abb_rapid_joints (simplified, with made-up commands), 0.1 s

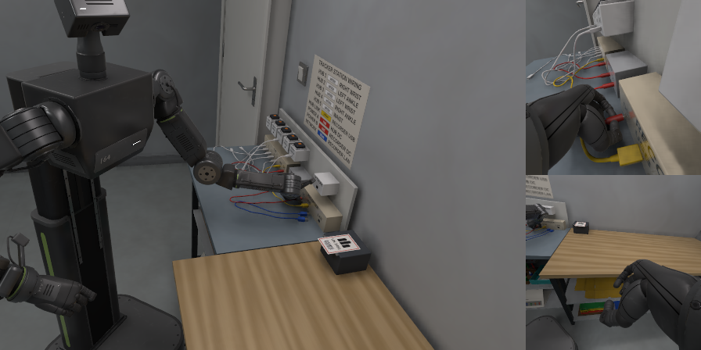R joints -53 41 45 131 95 -64 -9, 269 -318 180, -13 51 -85, 97 26 0, 14, tips 14 20 90, 14 58 91, 6 36 62, -8 34 55, -18 33 50. L joints 26 11 23 59 -48 -78 131, 483 546 13, 36 40 -84, 75 -66 1, 0, tips 13 -29 90, 16 -46 92, 6 -38 53, -9 -36 47, -19 -35 43. Torso joints 781. Base. Camera 802 -715 843, -31 81 -49, 91 41 10
T_ROB_R: MoveAbsJ [-52.7,41.2,44.9,131.3,95.3,-64.3,-9.0], v10, fine, tool0;
T_ROB_R: g_MoveTo 14.3;
T_ROB_R: Set_thumb [14.3,20.1,90.4];
T_ROB_R: Set_index [14.1,57.9,91.3];
T_ROB_R: Set_middle [5.7,36.3,62.0];
T_ROB_R: Set_ring [-8.3,34.3,55.1];
T_ROB_R: Set_little [-18.1,32.9,50.3];
T_ROB_L: MoveAbsJ [25.6,11.1,23.0,58.5,-47.7,-78.1,131.1], v10, fine, tool0;
T_ROB_L: g_MoveTo 0.2;
T_ROB_L: Set_thumb [12.7,-29.2,90.1];
T_ROB_L: Set_index [15.5,-46.0,91.9];
T_ROB_L: Set_middle [5.7,-38.0,52.5];
T_ROB_L: Set_ring [-8.8,-36.1,46.5];
T_ROB_L: Set_little [-18.6,-35.3,42.6];
Set_torso [780.9];
Set_base [0.0,0.0,0.0];

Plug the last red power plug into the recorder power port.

T_ROB_R: MoveAbsJ [-52.6,41.3,44.8,131.3,95.2,-64.3,-8.9], v10, fine, tool0;
T_ROB_R: Set_thumb [14.2,20.2,90.4];
T_ROB_R: Set_index [14.0,57.8,91.3];
T_ROB_R: Set_middle [5.7,36.2,61.3];
T_ROB_R: Set_ring [-8.4,34.3,54.5];
T_ROB_R: Set_little [-17.9,32.9,50.4];
T_ROB_L: MoveAbsJ [26.8,11.3,22.2,55.8,-50.4,-76.8,137.3], v150, fine, tool0;
T_ROB_L: g_MoveTo 0.0;
T_ROB_L: Set_thumb [18.7,-53.2,73.0];
T_ROB_L: Set_index [21.5,-22.5,72.4];
T_ROB_L: Set_ring [-9.1,-36.4,47.1];
T_ROB_L: Set_little [-18.2,-35.3,43.3];
Set_base [0.1,0.0,0.0];
